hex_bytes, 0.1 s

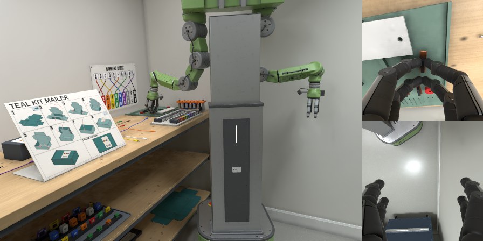R 760 333 1509, 0 100 0, 51 0 86, 126, tips 18 -74 147, 18 74 147, -18 74 147, -18 -74 147. L -237 334 1883, -21 97 15, -60 0 -80, 1, tips 18 9 146, 18 -8 147, -18 -6 145, -18 5 145. Base. Camera 370, -1 22 98, 100 5 0

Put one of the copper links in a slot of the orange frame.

8008008008008008000008008008008008008008008008008008008007F38007CB800800800FFF800800800800800800800800800800800800800800800
